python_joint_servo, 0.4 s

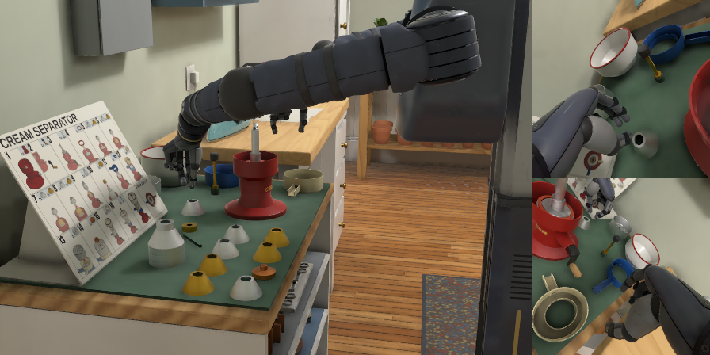R joints 90 100 -104 119 85 -41 -4, 425 -413 158, 0 -1 -100, 92 40 0, 37, tips 15 11 125, 15 83 126, 7 43 74, -10 40 66, -21 39 60. L joints 77 2 -98 61 72 -39 15, 619 -136 79, 2 -2 -100, -62 78 -3, 12, tips 15 -33 124, 24 -60 125, 7 -60 125, -10 -40 66, -21 -39 59. Torso joints 707. Base. Camera 156 1319 517, 18 -95 -27, -98 -19 0
right.servo_j([1.573, 1.737, -1.816, 2.081, 1.485, -0.709, -0.076])
right.gripper.move(0.037)
right.move_thumb(0.015, 0.011, 0.125)
right.move_index(0.015, 0.083, 0.126)
right.move_middle(0.007, 0.043, 0.074)
right.move_ring(-0.010, 0.040, 0.066)
right.move_little(-0.021, 0.039, 0.060)
left.servo_j([1.337, 0.028, -1.703, 1.063, 1.253, -0.673, 0.267])
left.gripper.move(0.012)
left.move_thumb(0.015, -0.033, 0.124)
left.move_index(0.024, -0.060, 0.125)
left.move_middle(0.007, -0.060, 0.125)
left.move_ring(-0.010, -0.040, 0.066)
left.move_little(-0.021, -0.039, 0.059)
torso.move(0.707)
base.move(0.000, 0.000, 0.000)

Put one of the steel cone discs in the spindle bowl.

right.move_index(0.016, 0.083, 0.126)
right.move_middle(0.007, 0.044, 0.073)
right.move_little(-0.021, 0.040, 0.059)
left.servo_j([1.280, 0.009, -1.702, 1.002, 1.247, -0.626, 0.215])
left.gripper.move(0.015)
left.move_thumb(0.015, -0.032, 0.124)
left.move_index(0.024, -0.061, 0.125)
left.move_middle(0.007, -0.062, 0.125)
left.move_ring(-0.010, -0.040, 0.067)
left.move_little(-0.021, -0.039, 0.060)
